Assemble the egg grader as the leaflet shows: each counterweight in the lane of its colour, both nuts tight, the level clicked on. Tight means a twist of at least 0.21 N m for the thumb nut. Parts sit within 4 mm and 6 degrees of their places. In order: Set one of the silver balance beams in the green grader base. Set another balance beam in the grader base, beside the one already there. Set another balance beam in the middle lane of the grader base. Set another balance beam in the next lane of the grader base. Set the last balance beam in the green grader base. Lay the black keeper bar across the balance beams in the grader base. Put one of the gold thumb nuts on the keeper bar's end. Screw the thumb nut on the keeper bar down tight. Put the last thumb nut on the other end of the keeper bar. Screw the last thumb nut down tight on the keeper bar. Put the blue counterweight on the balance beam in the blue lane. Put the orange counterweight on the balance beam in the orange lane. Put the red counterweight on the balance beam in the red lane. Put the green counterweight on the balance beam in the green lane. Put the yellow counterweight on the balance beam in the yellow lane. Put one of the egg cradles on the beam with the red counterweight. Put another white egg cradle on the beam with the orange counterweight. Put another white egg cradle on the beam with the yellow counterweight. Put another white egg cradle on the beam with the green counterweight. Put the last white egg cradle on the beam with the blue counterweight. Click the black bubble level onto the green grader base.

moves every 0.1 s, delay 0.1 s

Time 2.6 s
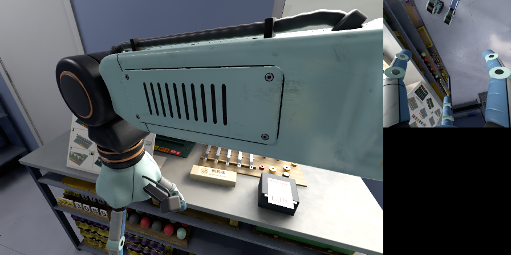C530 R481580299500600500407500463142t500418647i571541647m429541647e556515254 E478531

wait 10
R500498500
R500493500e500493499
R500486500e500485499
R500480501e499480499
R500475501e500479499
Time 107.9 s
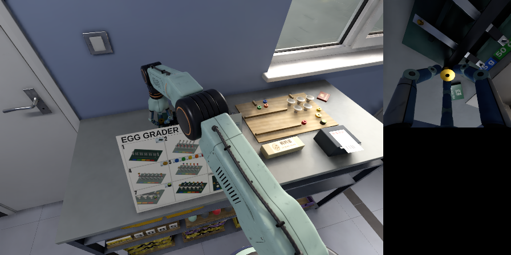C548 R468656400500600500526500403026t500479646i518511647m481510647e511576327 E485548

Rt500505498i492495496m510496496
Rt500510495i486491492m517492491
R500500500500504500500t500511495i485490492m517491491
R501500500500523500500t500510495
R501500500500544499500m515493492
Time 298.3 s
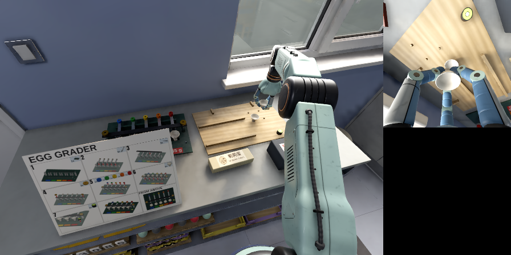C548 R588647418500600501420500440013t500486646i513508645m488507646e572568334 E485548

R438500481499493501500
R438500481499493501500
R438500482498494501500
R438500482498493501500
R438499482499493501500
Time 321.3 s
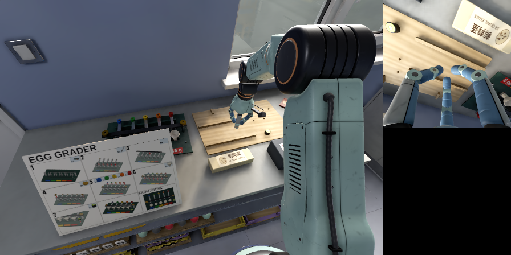C548 R555647388500600501402500483019t500483647i515509646m485508647e554537316 E485548

R515500502
R526500504
R536500506
R547500507500499500500
R556500509
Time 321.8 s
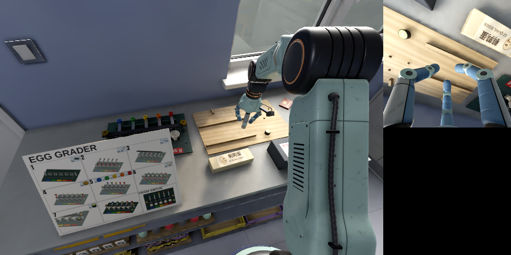C548 R566647390500600500402500483036t500474647i523513646m478513647e559538317 E485548

R558503509
R558508509500499499500
R544518507
R527529505
R512529502
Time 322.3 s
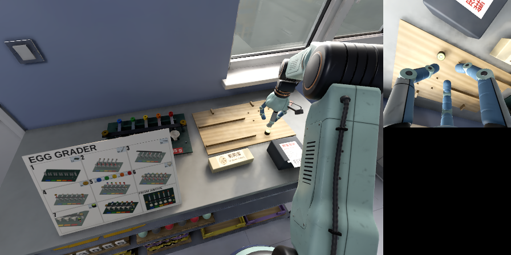C548 R594651395500600500402500481037t500474647i523514646m477513647e573547322 E485548

R503523500
R500513500
R500505500500500500500
R500501500
hold
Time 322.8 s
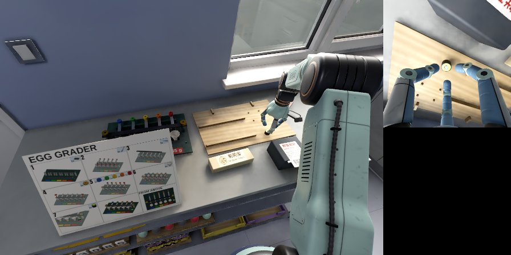C548 R598661395500600500402500481037t500474647i523514646m477513647e576552325 E485548

hold
R500506500
R501514501
R501519501
R500518501t500503500i499499500m502499500
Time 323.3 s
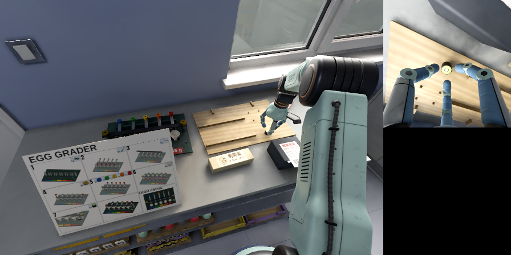C548 R598665395500600500402500481037t500474647i523514646m477513647e576554326 E485548

R500512501t500505500i496498500m504497500
R500506500t500505500
R500502500t500505500i496498500m504497500
R500501500t500505500i496497500m505498500
Ri496497500m504498500
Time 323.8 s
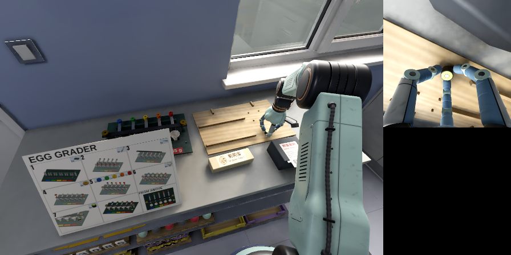C548 R598670396500600500402500481026t500480647i519511646m481510647e577557328 E485548

Rt500501499i499499499m502499499
Rt500505497i494497497m507495496
Rt500509495i490494494m512493493
Rt500511495i488493494m513492493
hold
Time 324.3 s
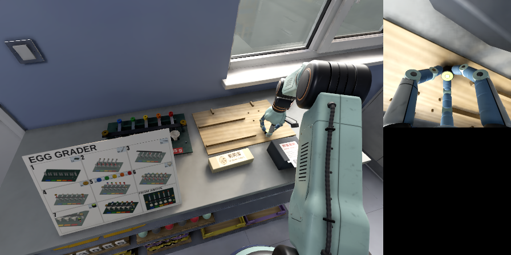C548 R598670396500600500402500481021t500482646i517509645m484509646e577558328 E485548

hold
R500494500m512492493
R500485500
R500473500
R500463500
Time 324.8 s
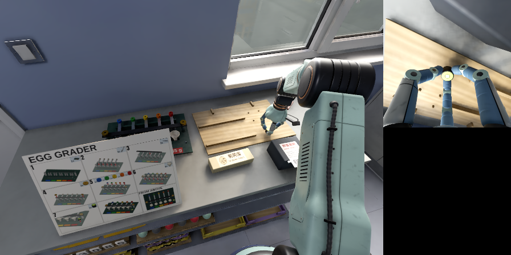C548 R598665396500600500402500481021t500482646i516509645m484509646e577556327 E485548

R489459498
R473458496
R455471494t500511495i487493493m513491493
R443488492499501500500t500513494i485492492m515489491
R438499491t500511495i487493493m513490493
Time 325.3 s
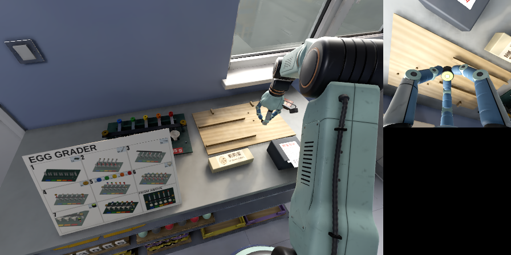C548 R584647394500600501402500481020t500482646i516509645m484509646e569543320 E485548

R436500490i488494494m512491493
R437500491i488493494m513491493
R437500491500501501500
R437500491t500510496i489493495m512492494
R436500490t500511495i487493493m514491492
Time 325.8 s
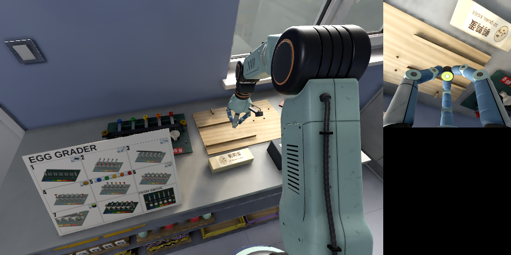C548 R549647388500600500402500483020t500482646i516510645m484509646e553537316 E485548

R437500491500501500500t500512495i487492493
R437500491t500511495i488493494m513492493
R436500490t500510496i489493495m512492494
R437500490
R443508492t500510495m513491493
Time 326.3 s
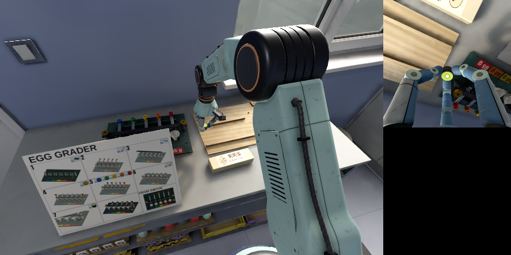C548 R515647382501600500401501484021t500482646i516509645m484509646e538537313 E485548

R454520493500501501500t500511495i488493494
R471531496i487493493m514491492
R489536498t500513494i485491492m516490491
R499533500t500515493i483490491m518489490
R501524500i483490490m518488489
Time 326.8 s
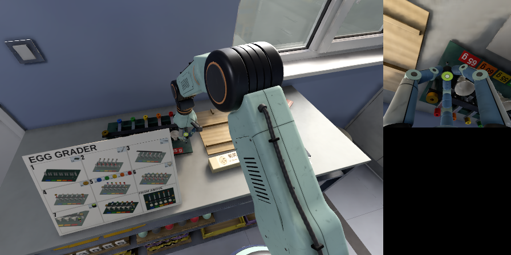C548 R498661380501600500401501484020t500482646i516509645m484509646e527544316 E485548

R500513500t500512494i487492493m514490492
R500505500t500510495i489493494m512492493
hold
R501500500
Rt500511495
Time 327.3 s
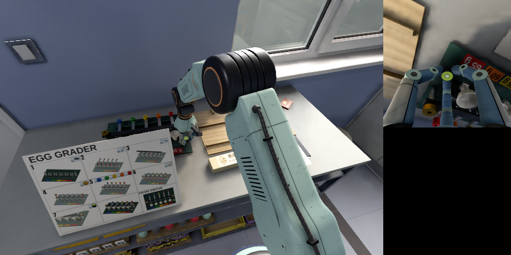C548 R498666380500600500401500484020t500482646i516509645m484509646e526548319 E485548

R500501500t500517492i482489489m519488488
R500504501t500518491i481488488m521487487
R500506501
R500506501
R500505500i480488488
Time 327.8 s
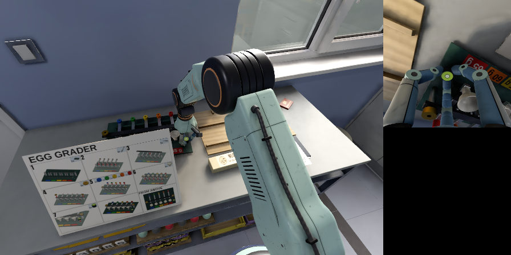C548 R498667380500600500401500484020t500483646i516509645m484508645e525549319 E485548

R500506500
R500506500
R500506500
R500505500
R500507500t500520489i477487485m523485484
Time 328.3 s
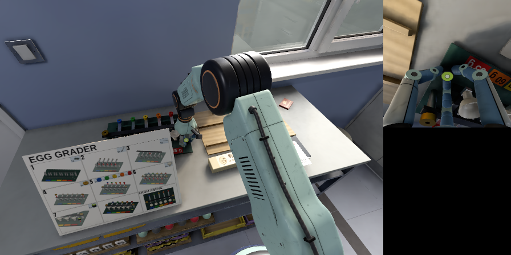C548 R498670380500600501401500484020t500483646i516509645m484508645e525550321 E485548

R500509500t500522488i475485483m526484482
R500511500t500524486i472484480m528483479
Rm529484479
R500501501
hold
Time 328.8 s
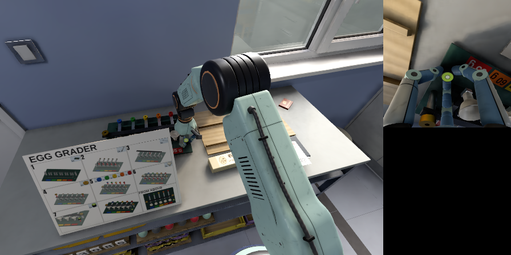C548 R498670381500600501401500484019t500484645i516510645m485508645e525551321 E485548

hold
hold
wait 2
R500500500
R500499500
Rt500521488i474485482m527485481
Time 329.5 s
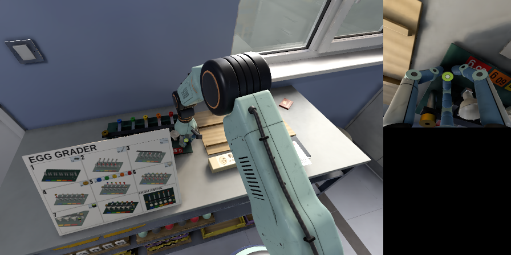C548 R498670380500600500401500484019t500484645i516509645m485509645e525551321 E485548

Rt500516492i480488488m521488487
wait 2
R500499500
hold
Rt500518491i478487486m522487486
Rt500520489i475486483m525485483
Rt500523487i473484480m528484480
R501498500t500524486i471484479m529483478
Rt500518490i478487485m523487485
Rt500506497i492495496m508495496
R500498500t500498500i501500500m499500500
R500497500t500496500i503501500m497501500
R500496500m497501500
R500490500t500498500
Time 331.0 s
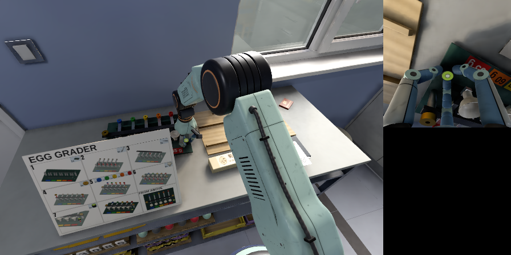C548 R498669380500600500401500484024t500481646i518511646m483509646e525550320 E485548

R500482500m499501500
R500470499t500498500
R500459499t500493501i505503501m495504501
R501450496t500481501i516509501m484510501
R502446492t500480501i517510501m483510501
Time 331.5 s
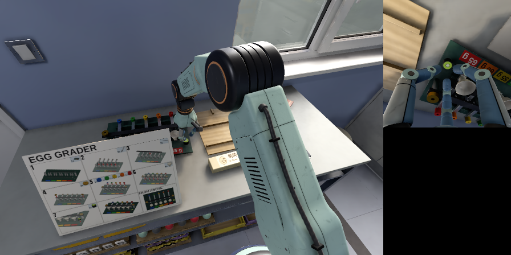C548 R498656380500600501401500484030t500477646i520511646m480511646e527543316 E485548

R505454482
R507469474i507504500
R506480476
R504487482
R502495491m499501500
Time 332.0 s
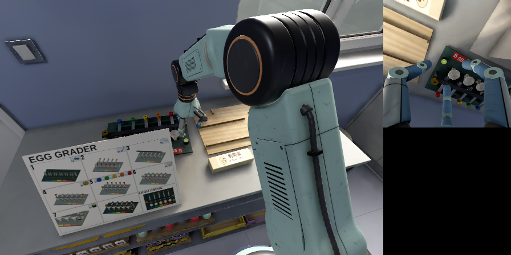C548 R501635371500600501401500484069t500457647i537521647m464521647e532529303 E485548

hold
R500500500499500500500
hold
hold
hold
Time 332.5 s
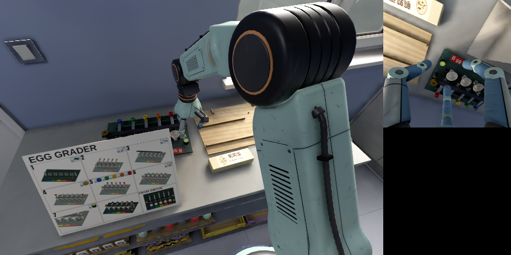C548 R501634368500600500401500484070t500457647i537521647m463522647e533527300 E485548

hold
hold
hold
hold
hold
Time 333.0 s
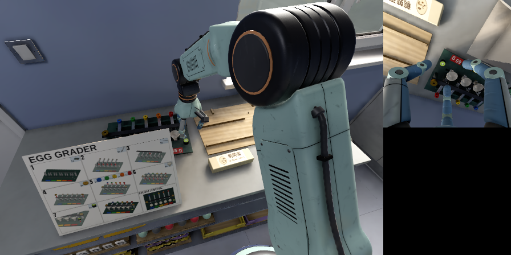C548 R501634368500600500401500484070t500457647i537521647m463522647e533527301 E485548

hold
hold
hold
hold
hold
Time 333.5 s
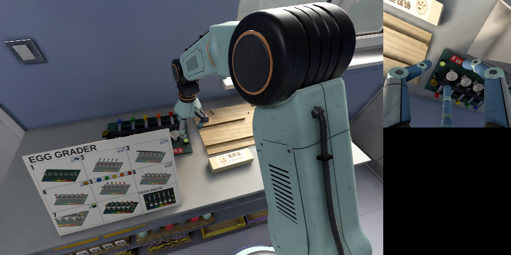C548 R501634368500600500401500484070t500457647i537521647m463522647e533527301 E485548

done
